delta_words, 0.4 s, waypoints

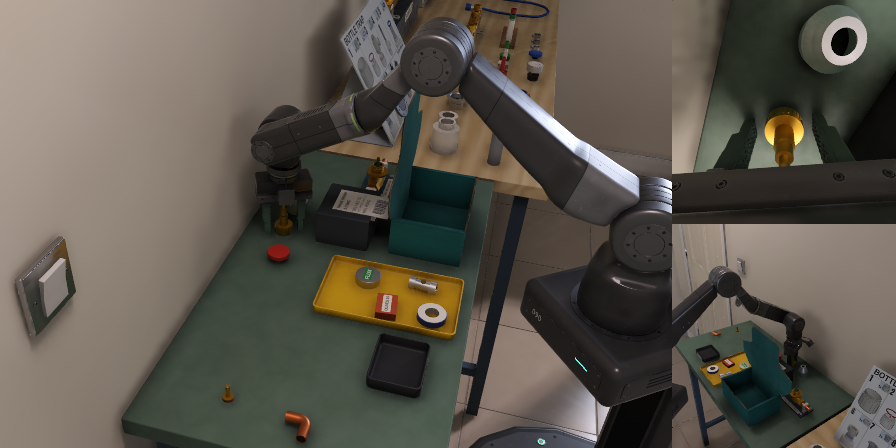R -71 871 1222, 0 100 0, 98 0 20, 57. Base. Camera 887, 3 58 82, 100 -4 0

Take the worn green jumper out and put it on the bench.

R right 11 up 94 away 8 close 26 B500500500
